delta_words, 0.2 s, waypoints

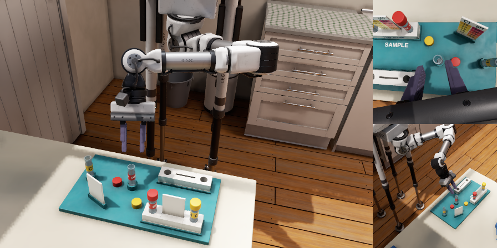R -111 572 661, 1 88 -48, -100 0 -3, 35. Camera 716, 3 59 80, 100 -5 0

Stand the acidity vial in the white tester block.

R left 1 down 5 near 3
